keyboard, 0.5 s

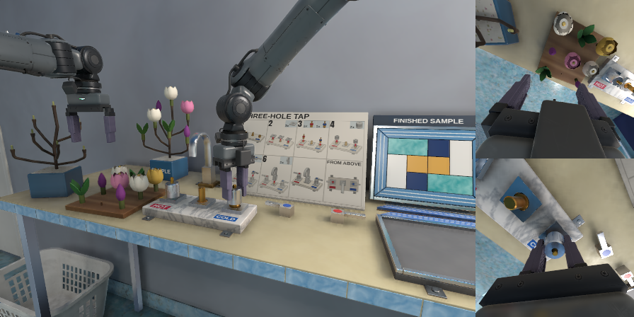R -9 206 591, 0 100 0, 79 0 62, 37. L -411 79 696, 0 100 0, 100 0 -9, 94. Base. Camera 275, 0 20 98, 100 0 0

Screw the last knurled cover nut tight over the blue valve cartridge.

R> f4 e6 x11
